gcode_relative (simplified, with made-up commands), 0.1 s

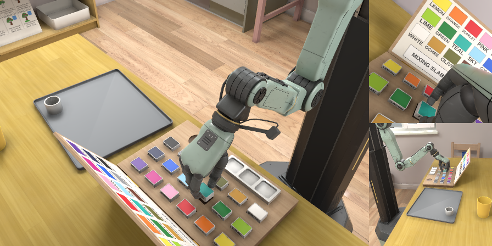R 576 149 923, 0 0 -100, 98 19 0, 13, tips 20 34 149, 21 78 150, 8 53 78, -14 50 69. Base. Camera 865 564 1607, -36 -64 -68, -87 49 0

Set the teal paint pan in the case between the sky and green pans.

G91 G1 X0.9 Y-0.4 Z-2.1 A0.0 B0.0 C0.0 S0.0
